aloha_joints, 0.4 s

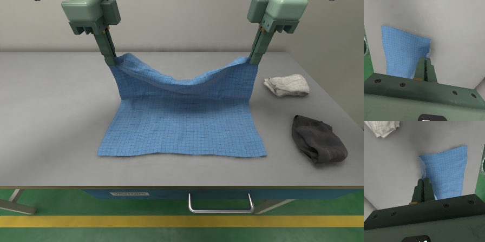R joints 133 32 -88 80 -121 131 94, 616 -178 307, -1 3 -100, -100 1 1, 4. L joints 137 30 -96 80 155 -125 3, 617 172 303, -2 0 -100, 100 -2 -2, 3. Torso joints 99. Base. Head 0 50. Camera 267 0 485, 64 0 -77, 0 -100 0
[2.398, 0.521, -1.680, 1.389, 2.697, -2.181, 0.057, 0.03, 2.320, 0.551, -1.543, 1.402, -2.109, 2.284, 1.645, 0.03, 0.099, 0.000, 0.000, 0.000, -0.001, 0.873]

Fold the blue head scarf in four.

[2.388, 0.444, -1.676, 1.208, 2.707, -2.235, -0.008, 0.00, 2.348, 0.472, -1.589, 1.220, -2.111, 2.290, 1.533, 0.01, 0.099, 0.000, 0.000, 0.000, -0.001, 0.872]
